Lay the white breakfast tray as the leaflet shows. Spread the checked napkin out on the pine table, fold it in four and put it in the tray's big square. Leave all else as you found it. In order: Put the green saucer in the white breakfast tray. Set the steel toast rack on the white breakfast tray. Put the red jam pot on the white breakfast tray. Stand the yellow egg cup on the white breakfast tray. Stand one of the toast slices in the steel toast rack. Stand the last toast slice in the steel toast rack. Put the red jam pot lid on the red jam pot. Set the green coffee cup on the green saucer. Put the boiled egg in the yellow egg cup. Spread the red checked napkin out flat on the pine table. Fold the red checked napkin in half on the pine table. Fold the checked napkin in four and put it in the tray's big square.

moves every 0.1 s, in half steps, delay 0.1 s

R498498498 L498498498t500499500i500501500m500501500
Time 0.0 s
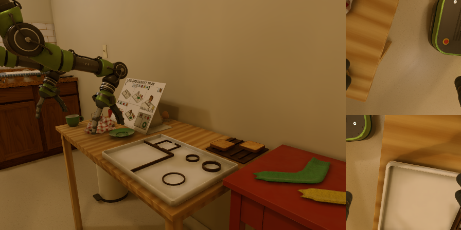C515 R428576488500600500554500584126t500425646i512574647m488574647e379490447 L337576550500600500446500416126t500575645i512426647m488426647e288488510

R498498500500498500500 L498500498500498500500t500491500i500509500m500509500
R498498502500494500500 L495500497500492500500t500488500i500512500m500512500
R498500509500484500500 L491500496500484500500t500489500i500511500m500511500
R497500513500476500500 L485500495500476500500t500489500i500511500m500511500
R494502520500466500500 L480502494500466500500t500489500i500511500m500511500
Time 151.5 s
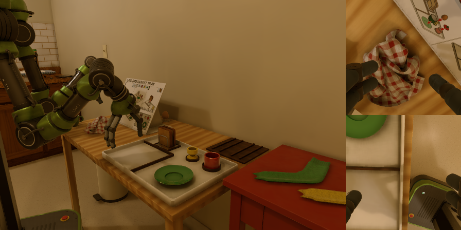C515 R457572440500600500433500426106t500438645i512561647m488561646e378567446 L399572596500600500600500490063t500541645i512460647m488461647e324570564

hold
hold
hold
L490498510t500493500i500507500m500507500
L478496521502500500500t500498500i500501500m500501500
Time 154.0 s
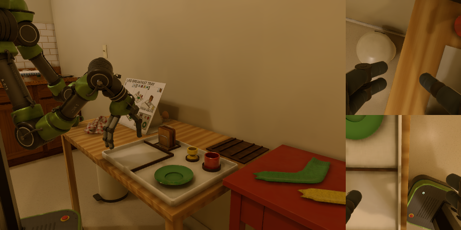C515 R456572439500600500433500426106t500438645i512561647m488561646e377567445 L399575664517596521576501435040t500529646i512472646m488472646e336559597

L569526539507548493500
L568528533505548493500
L567532527505548493500
L564534522505548493500
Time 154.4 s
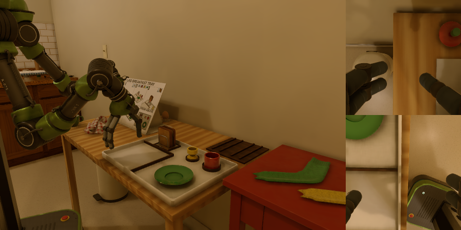C515 R456572439500600500433500426106t500438645i512561647m488561646e377567445 L411580671526595519557501418040t500529646i512472646m488472646e342552605

L562538514505548493500
L558542506505546493500
L553542499503544493500
L544538495503538493500
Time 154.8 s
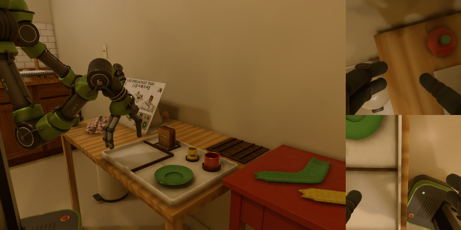C515 R456572439500600500433500426106t500438645i512561647m488561646e377567445 L422586674533593513533501406040t500529646i512472646m488472646e349544612

L533528493501530496500
L523520493501522496500
hold
hold
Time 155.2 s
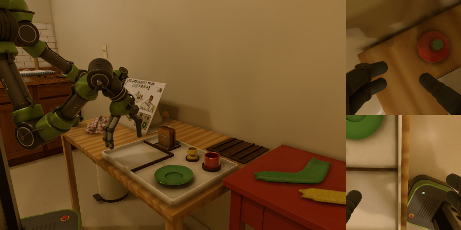C515 R456572439500600500433500426106t500438645i512561647m488561646e377567445 L428592673538592507515501401040t500529646i512472646m488472646e354537616

hold
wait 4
L499500496
hold
hold
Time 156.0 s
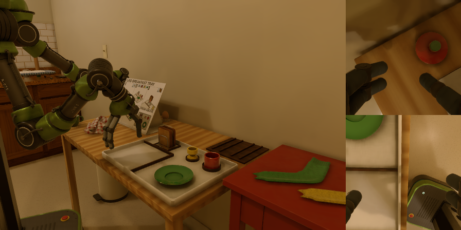C515 R456572439500600500433500426106t500438645i512561647m488561646e377567445 L429593673539592506512501401040t500529646i512472646m488472646e355536617

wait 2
L506498491
L517500484
L535502470
L551504461
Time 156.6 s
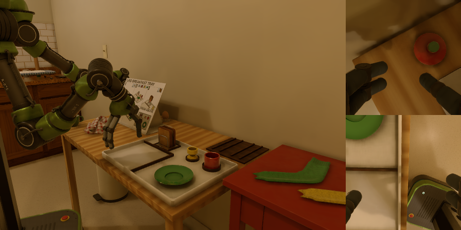C515 R456572439500600500433500426106t500438645i512561647m488561646e377567445 L430593672539592506512501401040t500529646i512472646m488472646e355536616

L560506453
L562506453
L549506461
L535506472
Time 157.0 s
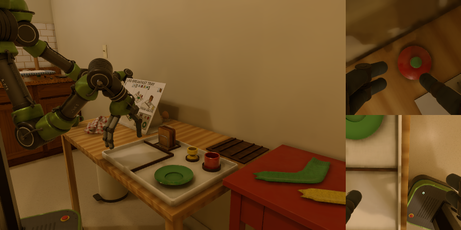C515 R456572439500600500433500426106t500438645i512561647m488561646e377567445 L439594665538592506512501401040t500529646i512472646m488472646e359536613

L519504484
hold
L501498496
hold
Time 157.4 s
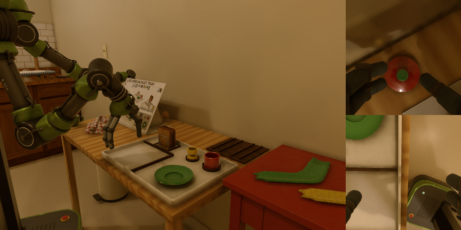C515 R456572439500600500433500426106t500438645i512561647m488561646e377567445 L443595662538592506512502401040t500529646i512472646m488472646e361535612

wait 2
L498504498t500495500i500505500m500504500
L498512498500498500500
L498522498t500495500m500504500
L498528498t500495500i500505500m500504500
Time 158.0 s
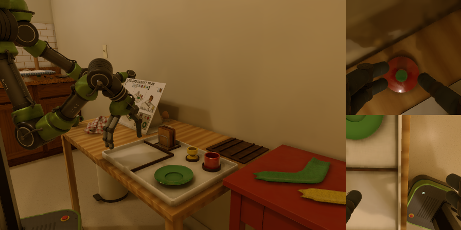C515 R456572439500600500433500426106t500438645i512561647m488561646e377567445 L444596661539592506512501401036t500527646i512474646m488474646e362535612

L498528498t500495500i500505500m500504500
L498524498t500495500m500504500
Lt500495500i500505500m500504500
Lt500495500i500505500m500504500
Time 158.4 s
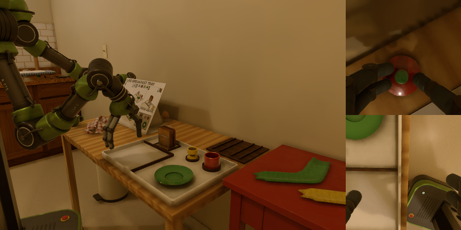C515 R456572439500600500433500426106t500438645i512561647m488561646e377567445 L444600661538592506513501401023t500520646i512480646m488479646e362534612

Lt500495500m500504500
L498500498t500495500i500505500m500504500
Lt500495500i500505500m500504500
Lt500500499i500505500m500504500
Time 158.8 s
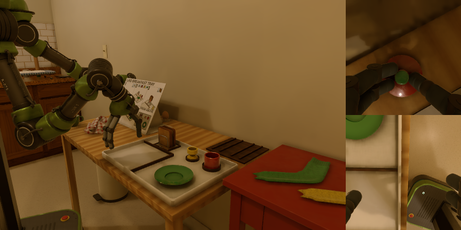C515 R456572439500600500433500426106t500438645i512561647m488561646e377567445 L443601662539592507513502401014t500515646i512485646m488482646e362534612

Li500499500m500505500
Lt500500499i500499499m500505500
Lm500505500
L497500496500500500500t500499500m500505500
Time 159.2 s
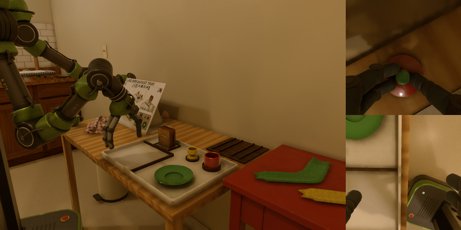C515 R456572439500600500433500426106t500438645i512561647m488561646e377567445 L443601662538592507513502401013t500516646i512486647m488484647e362534613

L497494496m500506500
L496488499m500506500
L487476507m500507499
L473466518m500502499
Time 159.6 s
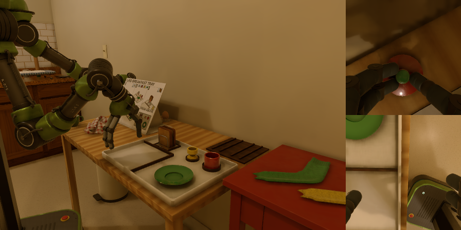C515 R456572439500600500433500426106t500438645i512561647m488561646e377567445 L443601662538592507513502401012t500516646i512486646m488488647e362535612

L452458536t500495498i500502499m500503498
L431456551500496500500t500493497i500504499m500504498
L413454565500490500500t500495500i500503500m500504500
L402450569500484500500i500503501
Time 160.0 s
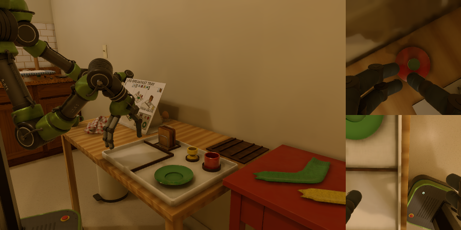C515 R456572439500600500433500426106t500438645i512561647m488561646e377567445 L438595666538592507514502401004t500512644i512487646m488493646e358536614

L398442562500474500500t500499502i500502501
L397434547500466500500t500497501i500504501
L398434519500458500500t500496500i500504500
L400438490500454500500i500505500
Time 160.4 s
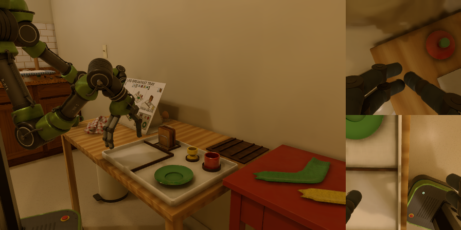C515 R456572439500600500433500426106t500438645i512561647m488561646e377567445 L422587677537592512526502403000t500509646i512490647m488496646e350541615

L401446455500452500500t500497499i500502499m500502500
L404454428500454500500t500495497i500503498m500505498
L409464402500460500500t500493497i500504498m500506498
L416472387500464500500t500497499i500501500m500503499
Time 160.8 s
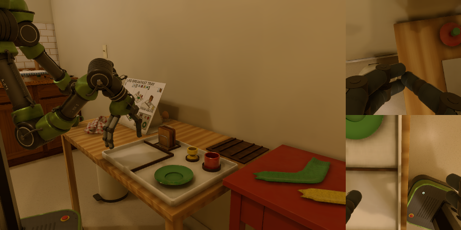C515 R456572439500600500433500426106t500438645i512561647m488561646e377567445 L406578674533592521549502413000t500505645i512494646m488496646e339553606

L427478374500468500500m500502499
L436482366498472500500m500502499
L449486359498476500500t500498499
L461490357498480500500
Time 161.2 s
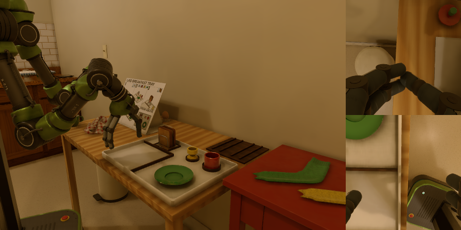C515 R456572439500600500433500426106t500438645i512561647m488561646e377567445 L394574655529592527565502424000t500505645i512494646m488496646e329564588

L476494352500482500500
L486498352500486500500
L498500349500486500500
L507500352498488500500
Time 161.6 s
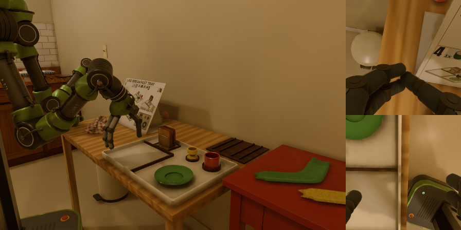C515 R456572439500600500433500426106t500438645i512561647m488561646e377567445 L388572632526592530573502431000t500505645i512494646m488496646e321570570

L517502354498490500500
L526502356498492500500
L536504358500492498500
L547504360500494498500
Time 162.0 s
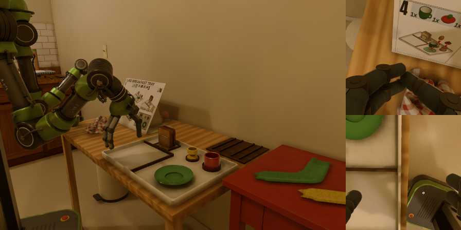C515 R456572439500600500433500426106t500438645i512561647m488561646e377567445 L390573609523592531577503436000t500505645i512494646m488496646e311571557

L556506364500494498500
L565506368
L574504373
L583504377
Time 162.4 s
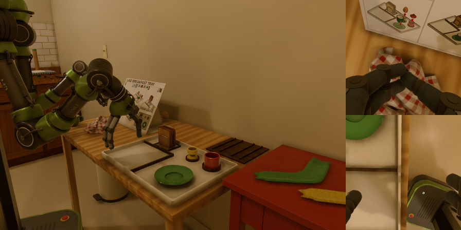C515 R456572439500600500433500426106t500438645i512561647m488561646e378567445 L398574587522592533579503439000t500505645i512494646m488496646e306571555

L588502380498504498500
L593502383498506498500
L595500387498510498500
L598500388498512498500
